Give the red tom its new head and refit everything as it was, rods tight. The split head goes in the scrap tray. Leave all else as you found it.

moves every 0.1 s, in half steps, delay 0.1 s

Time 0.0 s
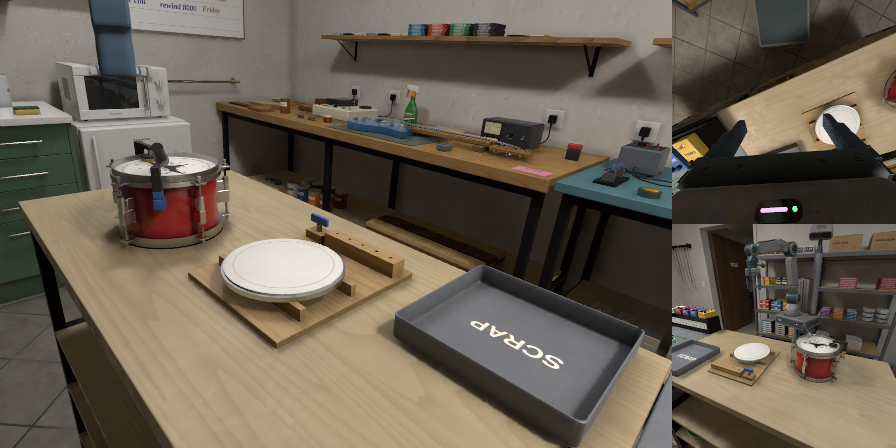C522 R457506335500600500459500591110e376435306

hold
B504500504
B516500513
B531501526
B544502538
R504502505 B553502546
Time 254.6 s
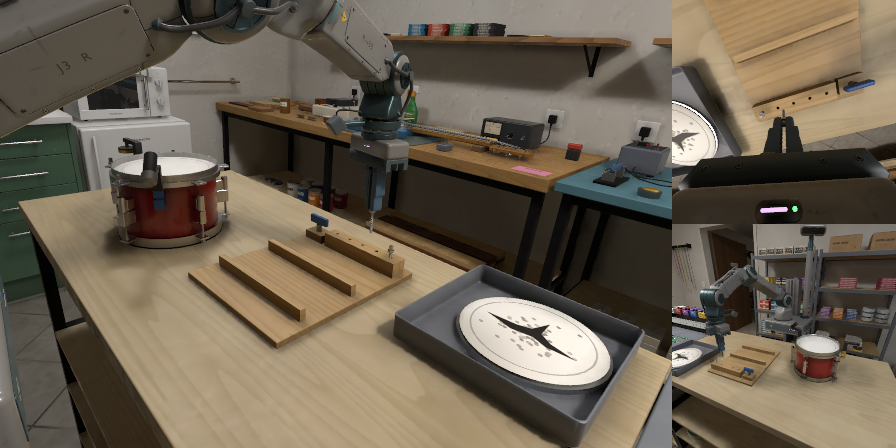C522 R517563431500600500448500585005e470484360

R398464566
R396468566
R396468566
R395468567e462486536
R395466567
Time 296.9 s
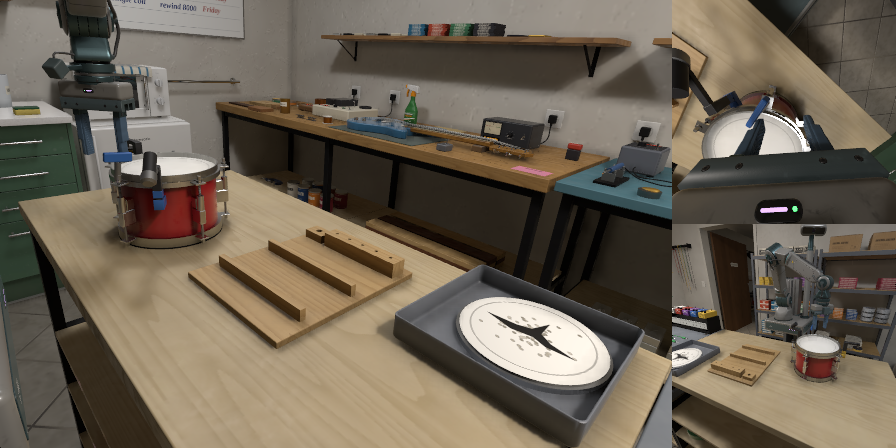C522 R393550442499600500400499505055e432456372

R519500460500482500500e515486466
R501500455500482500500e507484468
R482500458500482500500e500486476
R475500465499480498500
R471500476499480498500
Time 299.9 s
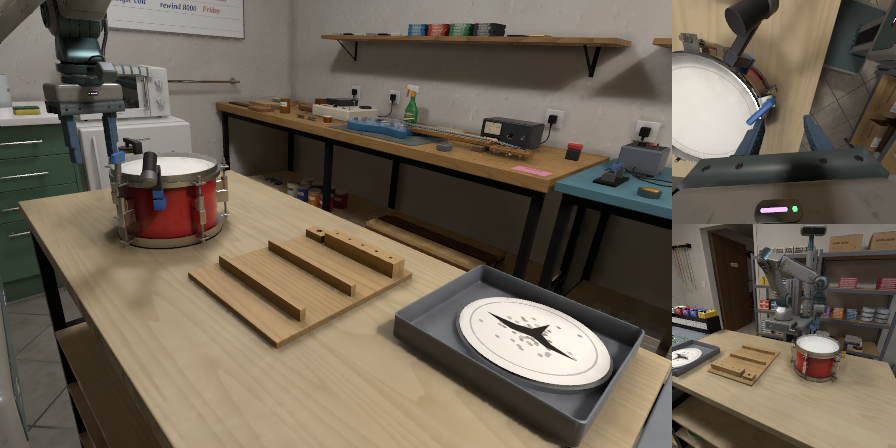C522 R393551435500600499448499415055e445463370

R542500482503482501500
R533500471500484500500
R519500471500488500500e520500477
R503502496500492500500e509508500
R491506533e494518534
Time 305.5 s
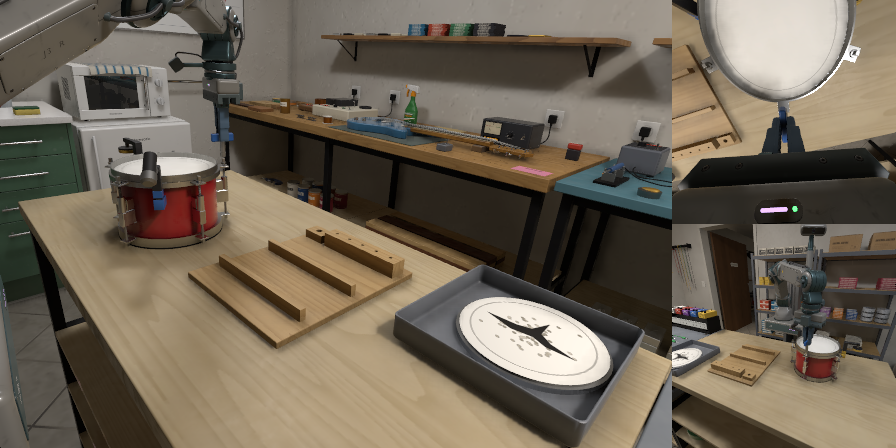C522 R438549482499600500448500585008e436481395

R500514500
hold
hold
R500502500502500499540
R500502500502500499540
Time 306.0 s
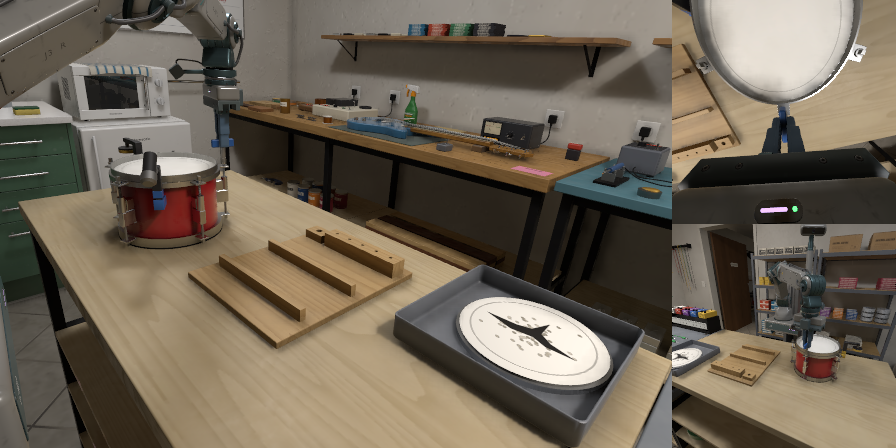C522 R438551482499600500448500585008e436482395

R500502500500500500540
R500500500500500500515
hold
hold
R504498498
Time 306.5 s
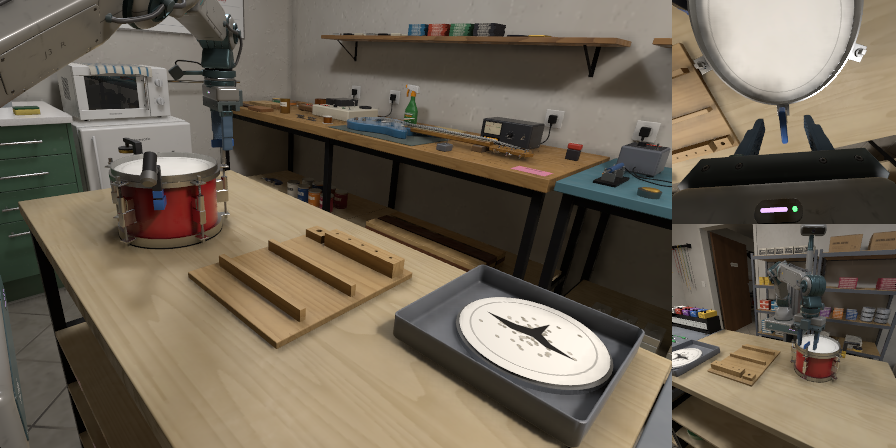C522 R437551482500600501448499585056e436481394

R521494492
R538490487500498500500
R542492485500494500500
R534496484500490500500e524500486
R527500478500486500500
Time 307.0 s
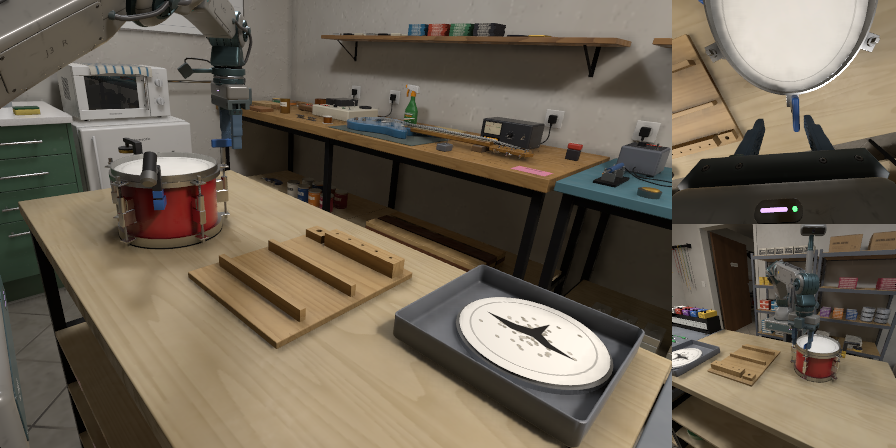C522 R444550480500600501446499584056e439480392

R521500470500484500500
R508500465500482500500
R491500467498480501500
R475500479497480499500
R463500491500482500500
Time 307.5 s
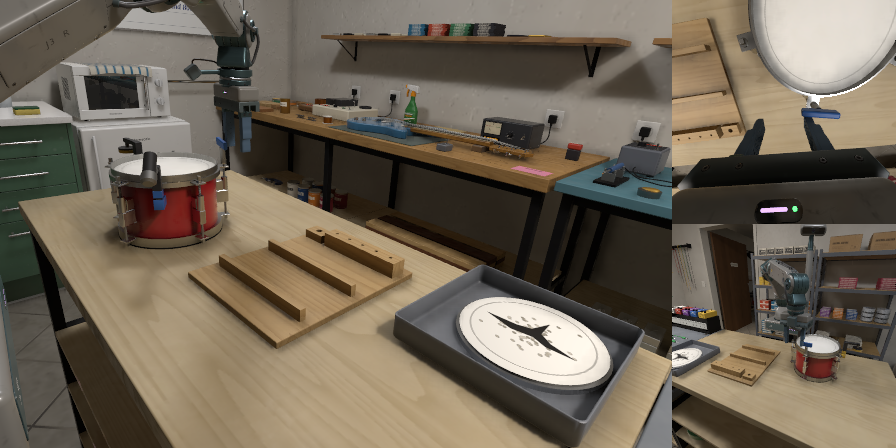C522 R447550472500600500433499575056e444476386

R464500504500482500500
R472500511500480500500
R479500525500480500500
R485500538500482500500
R501500544500482500500
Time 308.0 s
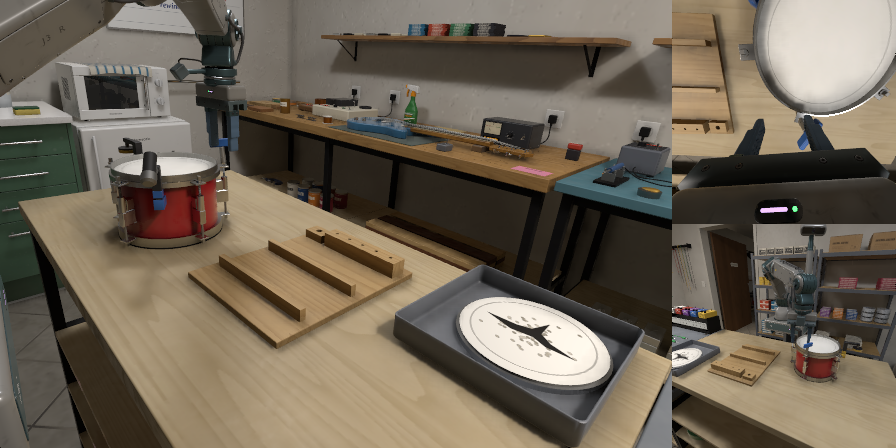C522 R440550474500600500421500561056e441476387

R517502541500480500500
R533502529500482500500
R541502516500482500500
R540500505500482500500
R536500496500482500500
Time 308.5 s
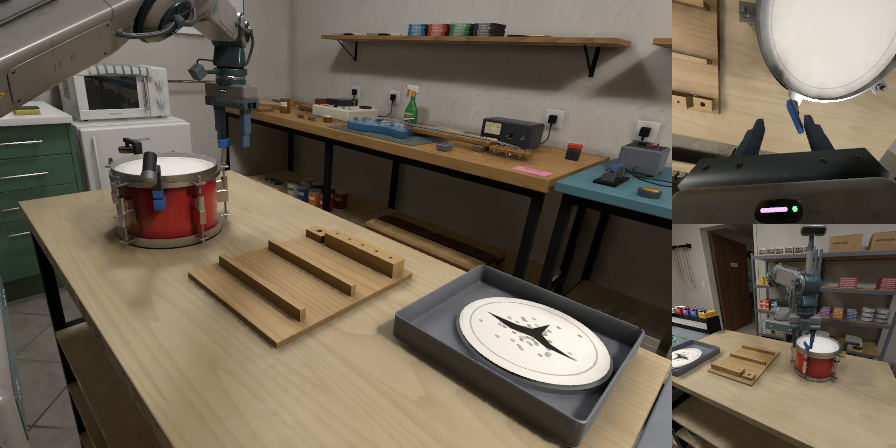C522 R444550483500600500412500547056e440486395

R529500482500482500500
R519500471500480500500e528484471
R504498465500480500500e526476466
R485498467500482500500e518472467
R474498477500482500500
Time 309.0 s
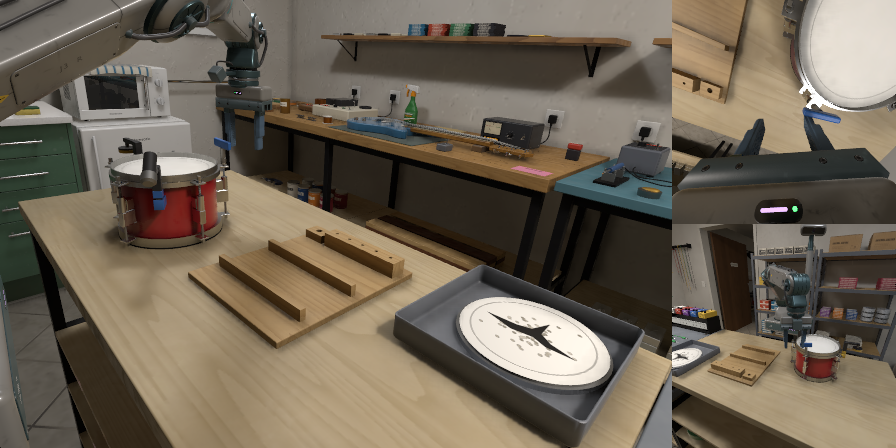C522 R450550478499600500405499530056e445484390

R468500489500480500500
R466502503500480500500
R466500516500482500500
R470500530500482500500
R481500540500480500500
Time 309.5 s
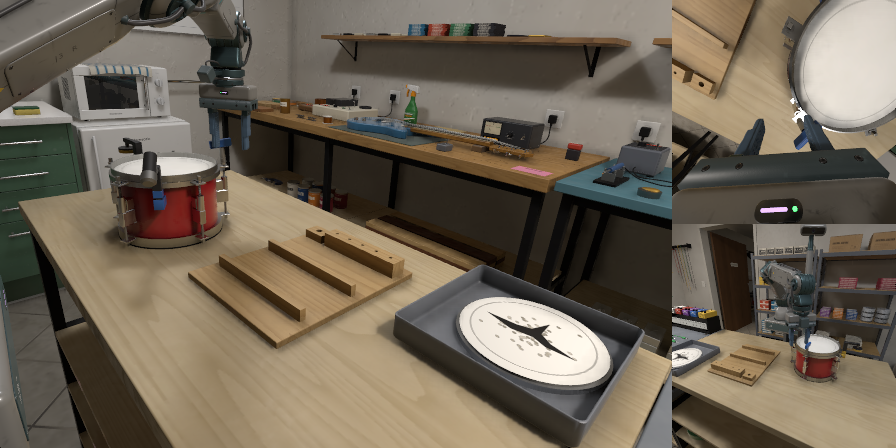C522 R443550476500600500401500513056e444481389

R503500545500480500500
R520502543500482500500
R529502533500482500500
R529502519500482500500
R531500505500482500500
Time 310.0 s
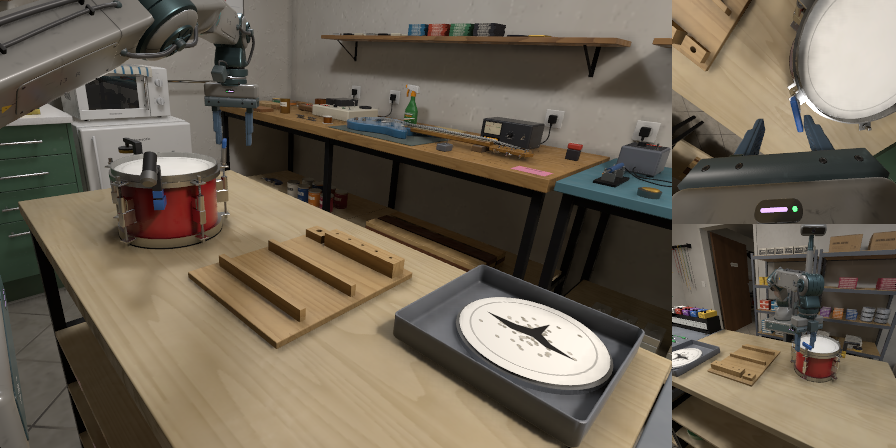C522 R444550487499600500400499495056e438492399

R537500494500482500500
R530500479500482500500
R517500470501482497500
R497498466501480497500
R481498469500480500500
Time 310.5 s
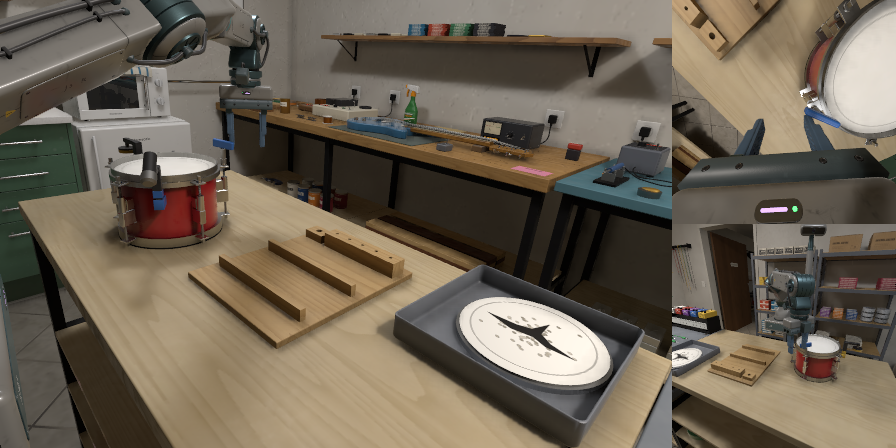C522 R451551485500600500403500478056e442491397

R472498478498480501500e516482477
R469500486498482501500e507490488
R463500502500482500500
R462500518500482500500
R469500532501480502500
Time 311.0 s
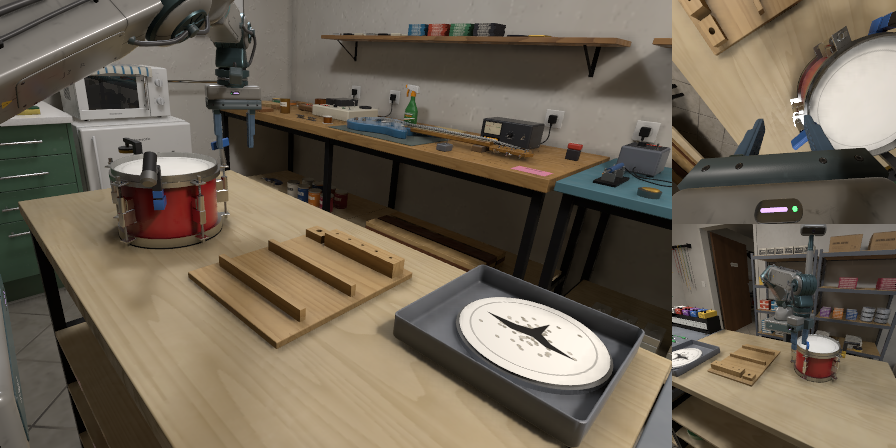C522 R444551480500600500408500461056e445486392

R482502542501482502500
R496500537500486500500
R501502522500490500500
R493504486500496500500
R486504456
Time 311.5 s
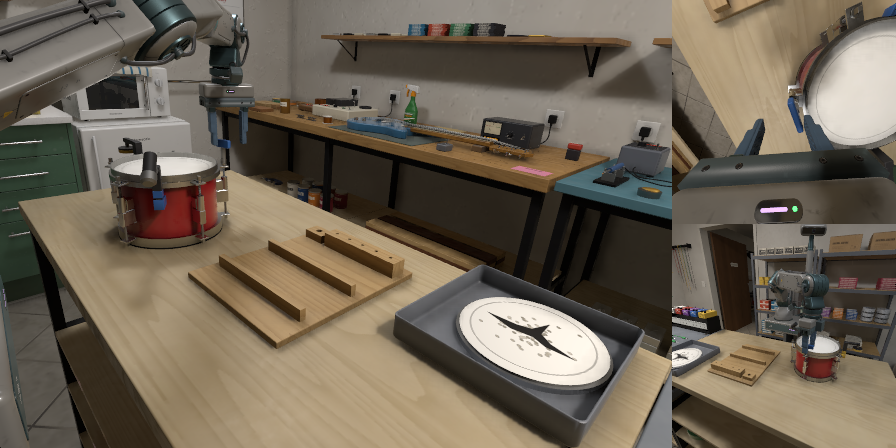C522 R440551488500600500415500447056e438493400

R488502461
hold
R498502501
hold
R499498498500500500460
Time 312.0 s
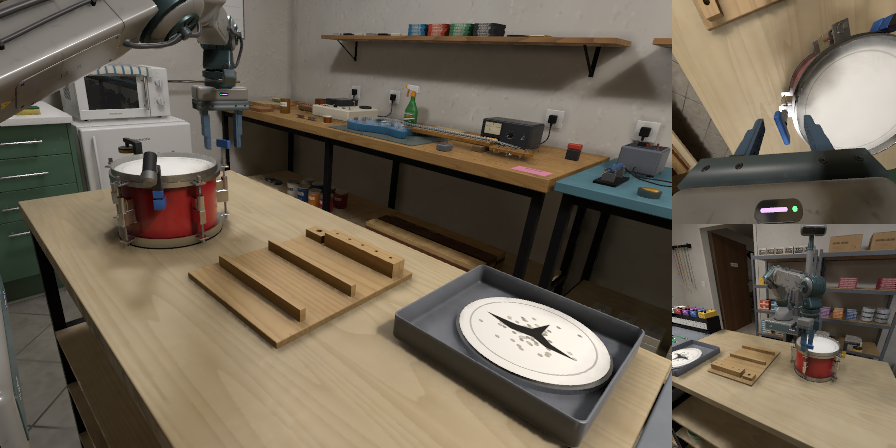C522 R437552482500600500415500447056e442487394

R500500500500500500460
R500500500500500500460
R502500499500500500484
R502498499500506500500
R500498500500534500500
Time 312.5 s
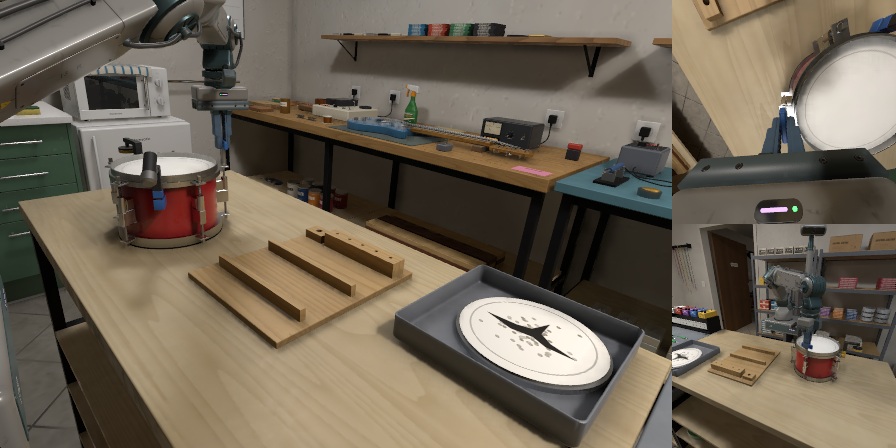C522 R437552482500600500415500447008e442487394

R500498500500568500500e496494500
R500500500500594500500
R500500500500610500500
R500500500500618500500
R500500500502618499500e487486500
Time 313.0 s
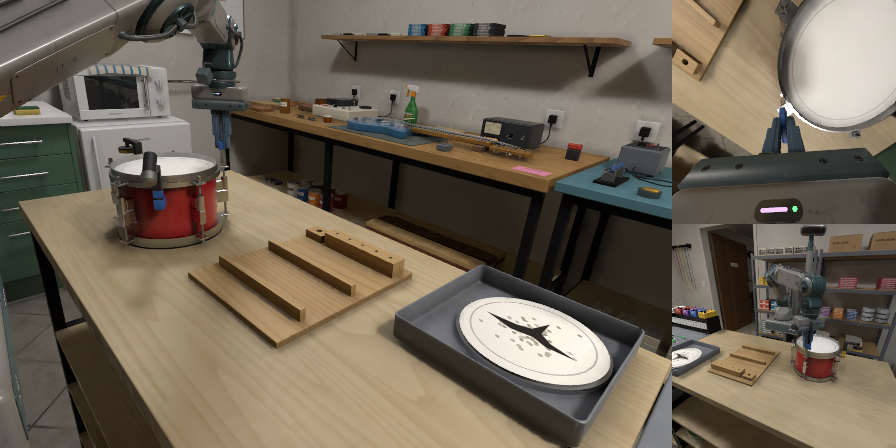C522 R437552482500600500401500511008e440485394

R500500500502618499500
R500500500500616500500
R500498500500604500500
R500498500500586500500
R500498500500552500500
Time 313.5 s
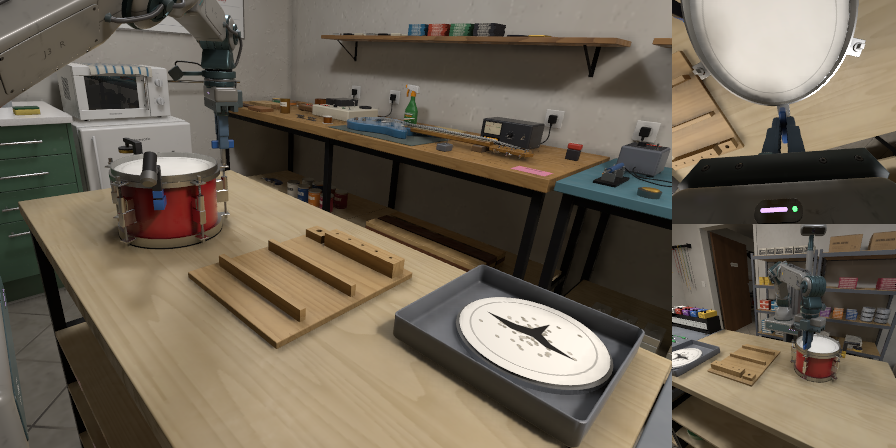C522 R437552482500600500461500592008e435481395

hold
hold
hold
R500498500500482500500
R500494500500460500500e514506496
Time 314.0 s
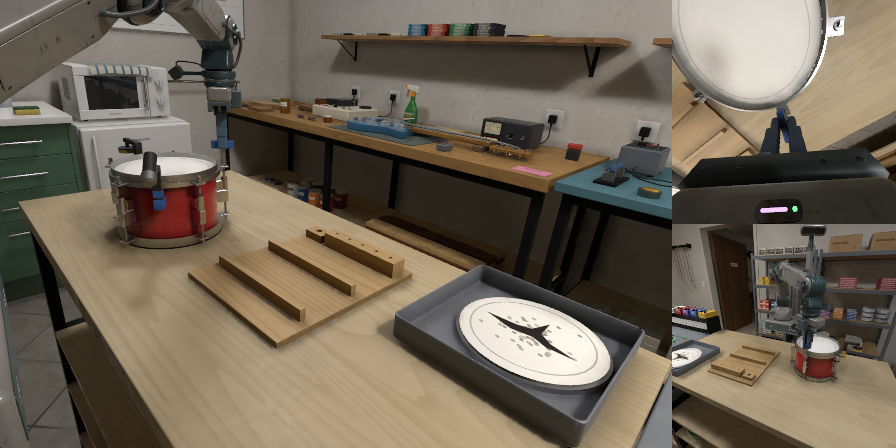C522 R437552482500600500480500598011e434480395

R500476500501468502500
R493454499501486502500
R458446491502478499500
R419460483500458500500
R389476480500442500500
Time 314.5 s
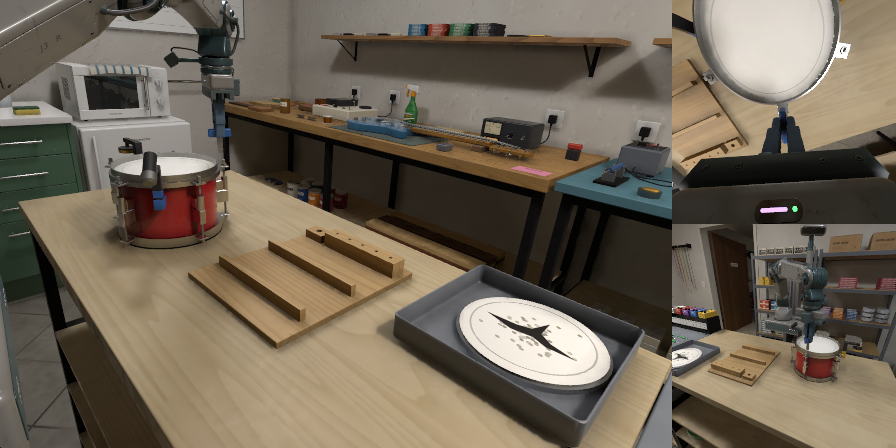C522 R434544481500600500454500589008e434478393

R374490476500432500500
R368498474500430500500e473478495
R371498475498430501500e472488502
R376498476498432501500e470494507
R386498478500438500500
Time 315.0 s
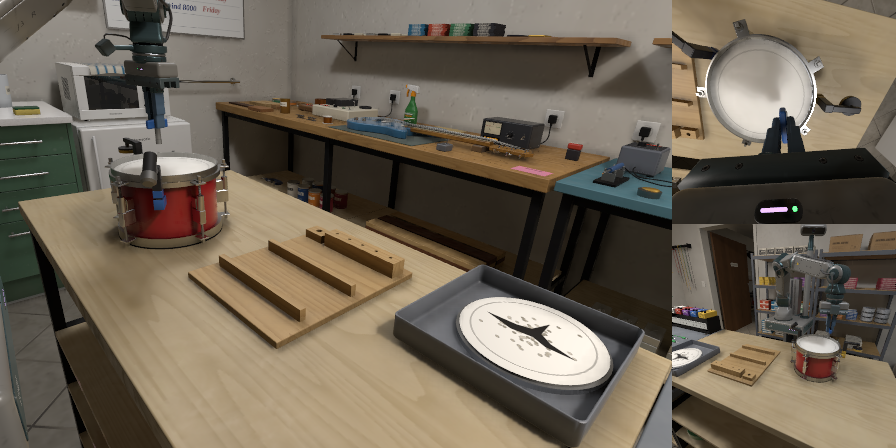C522 R401541475500600500411500546008e426470391

R412498482500452500500
R441498488500468500500
R472500493498484501500
R490500498
hold
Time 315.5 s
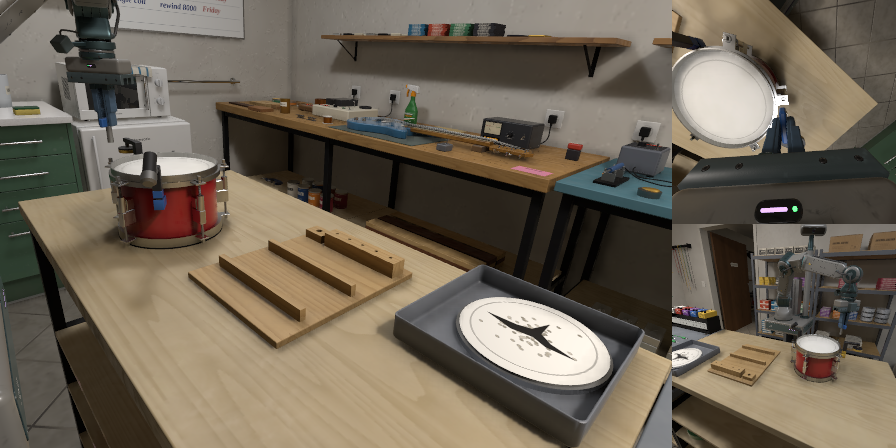C522 R381541470500600500400500509008e420469393

hold
R502508490
R503518483
R502526486
R499532494
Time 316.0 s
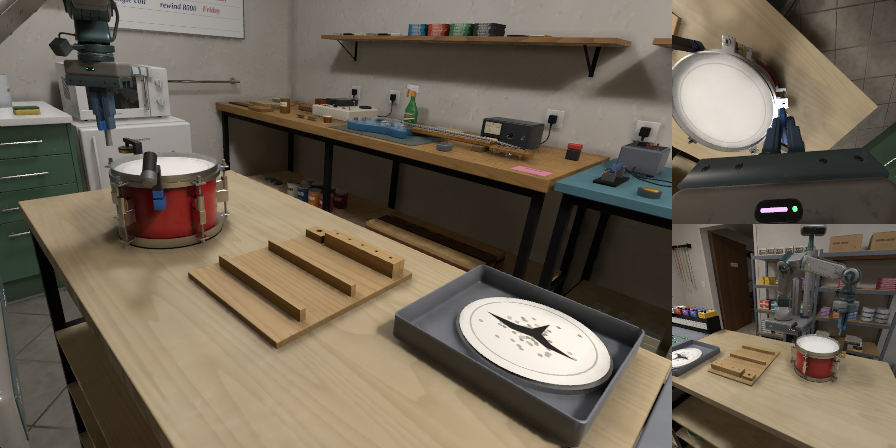C522 R381543469500600500400500509008e421469392

R500532500
R502524499
R502518499
R500516500
R500510500
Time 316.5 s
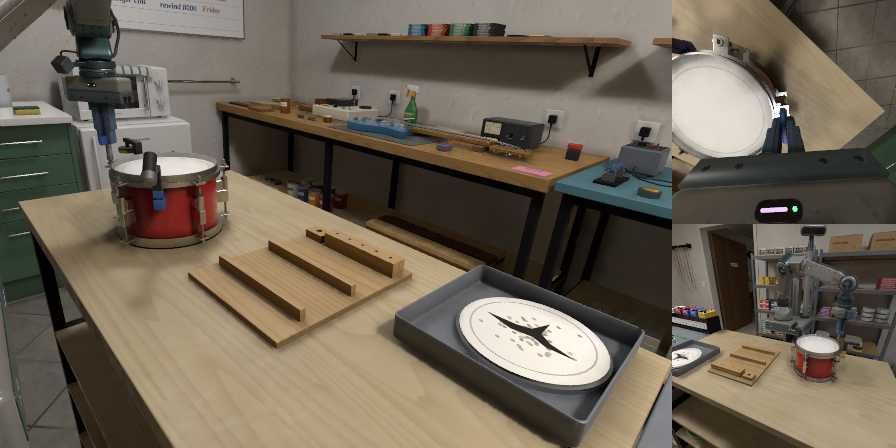C522 R381550468500600500400500509008e422470393

hold
hold
R500504500500498500540
R500504500500498500540
R500502500500500500540
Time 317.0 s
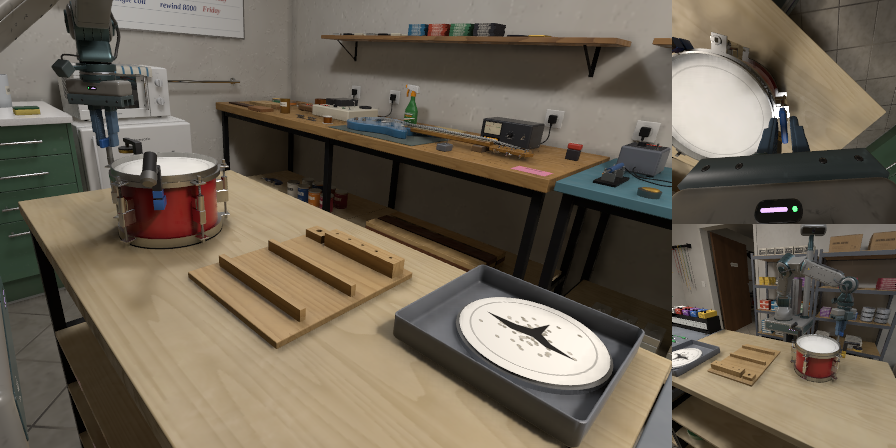C522 R381552468500600500400500508032e422470393

hold
hold
hold
hold
hold
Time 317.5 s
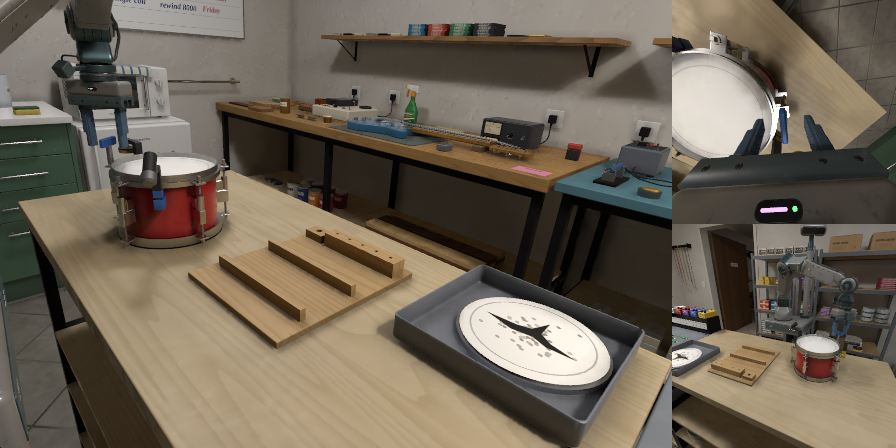C522 R381552468500600500400500508056e422471393

R492496493e504500498
R475490481
R466490474500498500500
R463492478500492500500
R465498486500488500500
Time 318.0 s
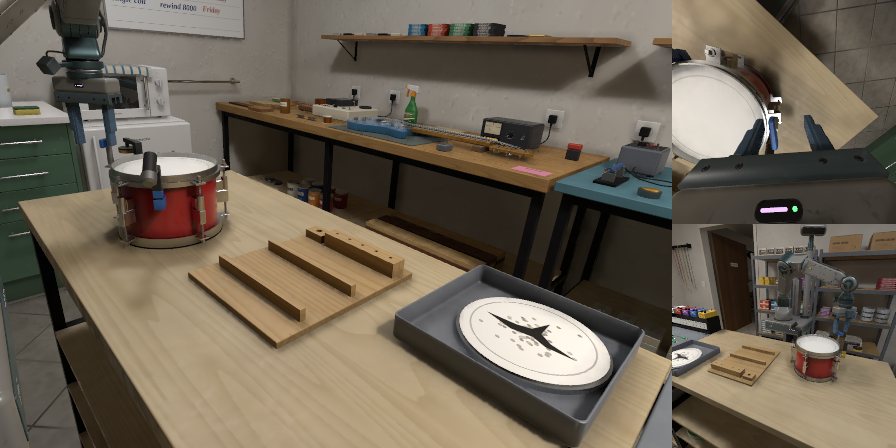C522 R375550464500600500400500507056e421469392

R465500496500484500500
R466500507500482500500
R472500520500482500500
R488500530501480502500
R510502535500480500500
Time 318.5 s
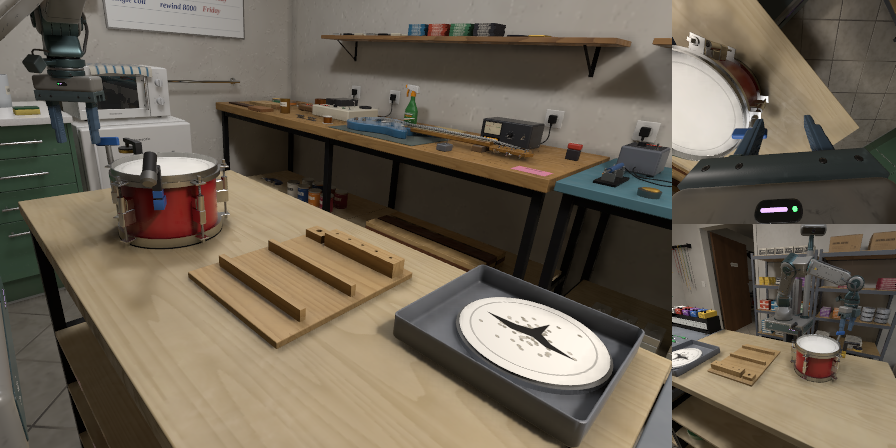C522 R367550466500600500400500491056e417470395

R523502531500482500500
R525500521500482500500
R530498508500482500500e522510501
R537500494500480500500
R537502480500480500500
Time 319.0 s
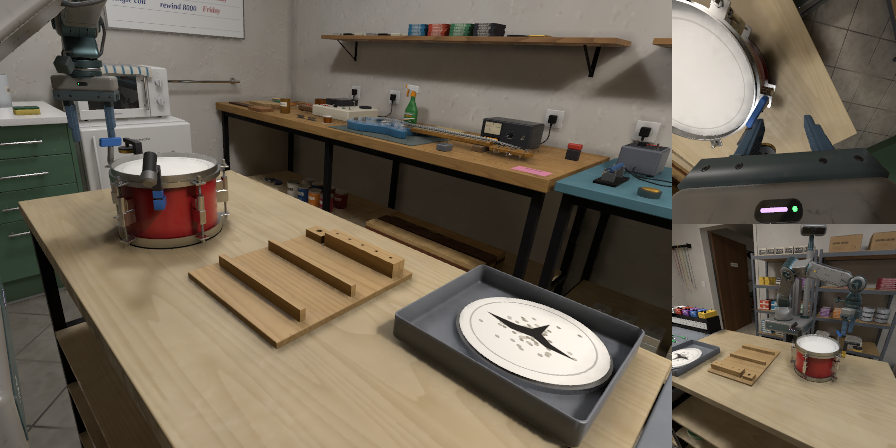C522 R373550471500600500404500474056e418475398

R530500466500482500500
R514498458500482500500
R498498454500482500500
R486500460500482500500
R478500468500480500500
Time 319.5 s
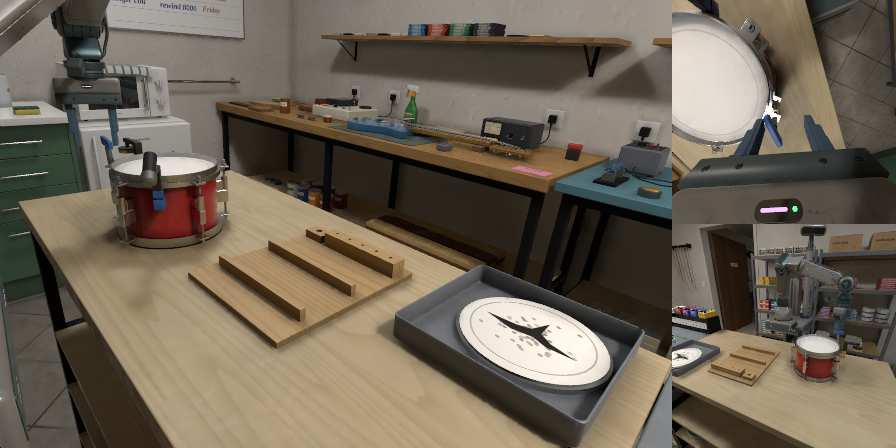C522 R377550462500600500410500457056e426470392

R473500480500480500500
R466500494500482500500e493510512
R466500512500482500500
R477502526498482501500
R491500533498480501500
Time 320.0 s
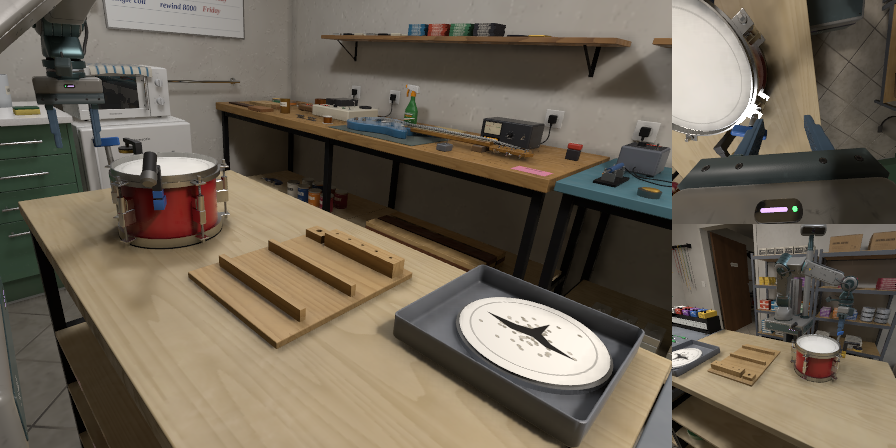C522 R370550460500600500419500442056e425471392

R505500533500480500500
R517500527502482499500
R530500521500482500500
R538500511500482500500
R543500497500482500500
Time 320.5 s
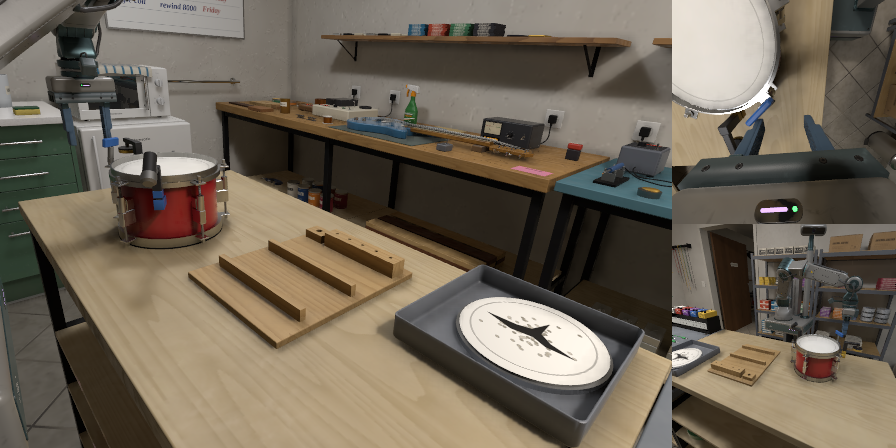C522 R373550467500600499431499428056e424476397

R537500480502480499500
R529500462500480500500
R517500457500482500500e533486471
R508500461500482500500
R494500468500482500500
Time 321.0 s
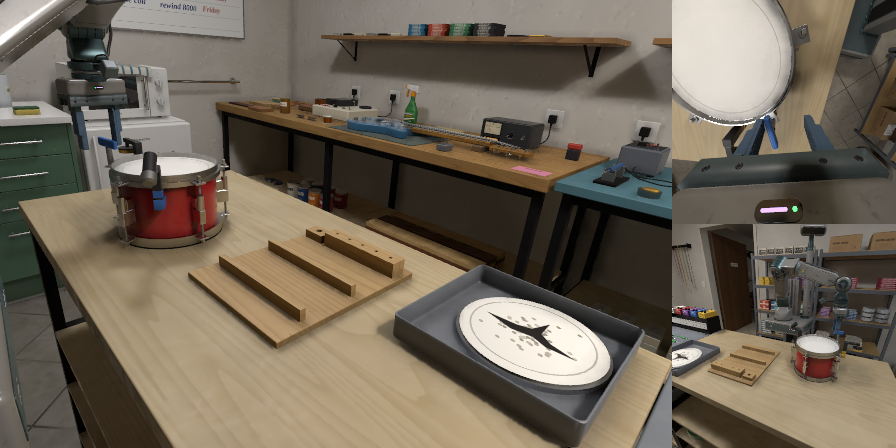C522 R381550460500600500445500417056e432474391

R478498473500482500500
R469500481500480500500
R465500497498480501500
R469500514498482501500
R481500529500482500500
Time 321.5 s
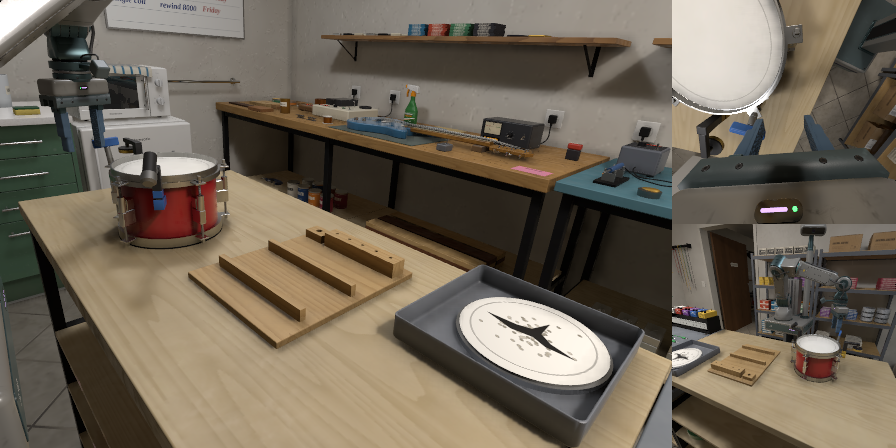C522 R375550456500600500460500408056e432472390

R492500535500480500500
R503502534500480500500
R516502530500482500500
R531500523500482500500e515520508
R543500511500482500500
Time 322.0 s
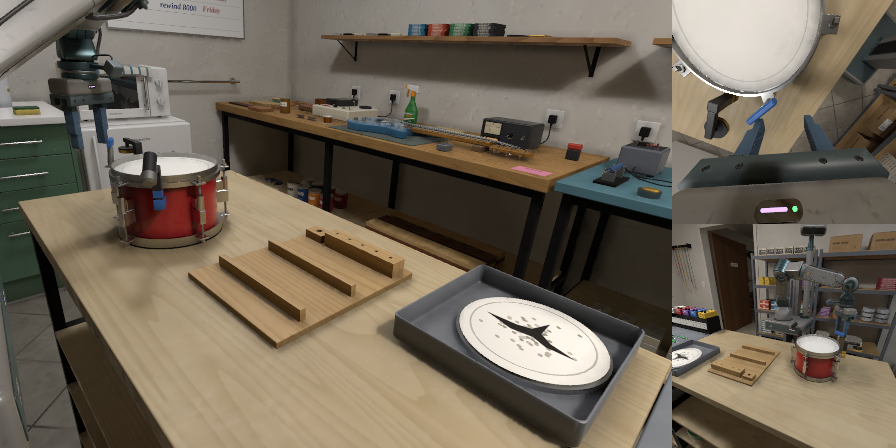C522 R375551464500600499477499403056e429478396

R547500496500482500500
R541500483502484499500
R526498481502488499500
R504502498500492500500
R481506529
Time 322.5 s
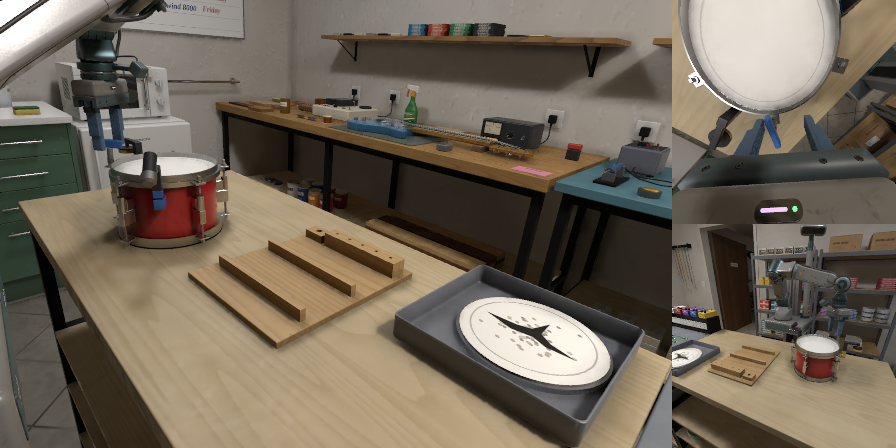C522 R385550462500600500491500400056e436478392

R474508539
R484504523
hold
hold
hold
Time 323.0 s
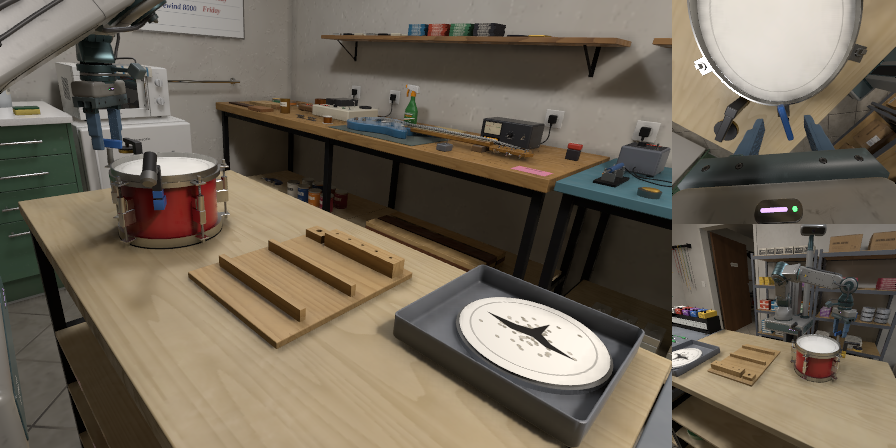C522 R381552468500600500492500400056e431481397

R500500500500500500460
R501500497500500500460
R499500498500500500460
R500500500500500500477
hold
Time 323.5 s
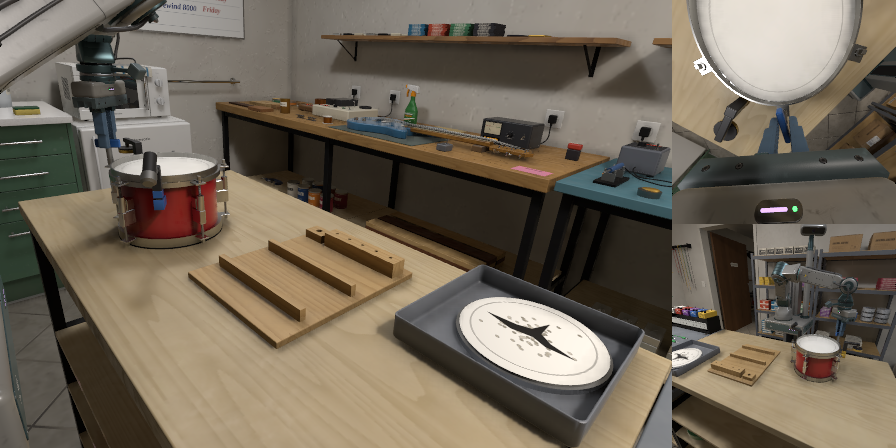C522 R381552468500600500492500400008e432481397

hold
R500500500500520500500e500500500
R500500500500552500500
R500500500500582500500
R500500500500604500500e482476491
